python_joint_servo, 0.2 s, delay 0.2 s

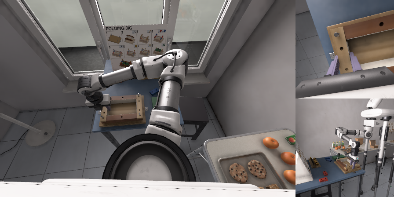R joints 20 95 -102 123 -97 79 -83, 568 255 41, 9 -2 -100, 11 -99 3, 32. Torso joints 617. Base. Head 1 55. Camera 242 2 618, 58 1 -82, 2 -100 0
arm.servo_j([0.354, 1.663, -1.774, 2.148, -1.694, 1.386, -1.449])
arm.gripper.move(0.032)
torso.move(0.617)
base.move(0.000, 0.000, 0.000)
head.move(0.022, 0.958)

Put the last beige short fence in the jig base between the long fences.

arm.gripper.move(0.046)
